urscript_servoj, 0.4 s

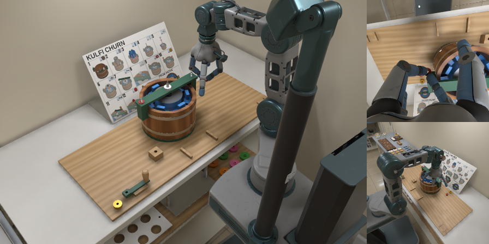R joints 47 -55 2 103 -1 75 -35, 500 -74 216, 0 0 -100, 72 69 0, 4, tips 0 -14 152, 98 0 156, 0 8 150, -98 0 156. Torso joints 583. Base. Camera -372 686 1039, 59 -44 -68, -60 -80 0
servoj([0.8207, -0.9584, 0.0307, 1.7962, -0.0161, 1.3139, -0.6118])
rq_move(249)
set_thumb([0.000, -0.014, 0.152])
set_index([0.098, 0.000, 0.156])
set_middle([0.000, 0.008, 0.150])
set_ring([-0.098, 0.000, 0.156])
set_torso([0.583])
set_base([0.000, 0.000, 0.0000])

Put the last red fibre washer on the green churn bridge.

servoj([0.6653, -0.7666, 0.1993, 1.4194, -0.0729, 1.5213, -0.4894])
rq_move(255)
set_thumb([0.000, 0.004, 0.140])
set_index([0.097, 0.000, 0.156])
set_middle([0.000, -0.017, 0.129])
set_base([0.000, 0.000, 0.0003])
